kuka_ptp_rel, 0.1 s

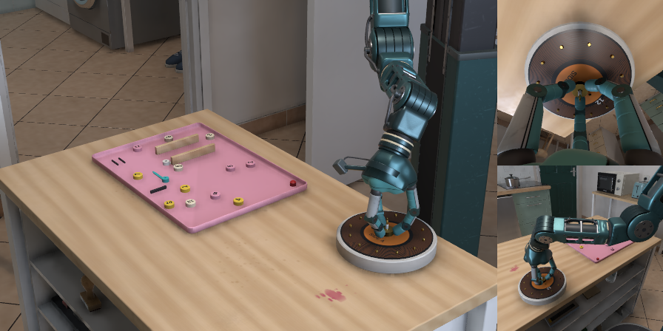R joints -81 21 74 -29 -67 -131, 202 456 45, 0 0 -100, -80 -60 0, 20, tips 0 -18 151, 16 9 151, -17 10 152. Torso joints 761. Base. Camera 684 1746 860, -15 -88 -45, -98 18 -2

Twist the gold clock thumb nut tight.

PTP_REL {A1 -0.58, A2 2.35, A3 -4.04, A4 -2.50, A5 -4.51, A6 8.77}
GRIP(5.4)
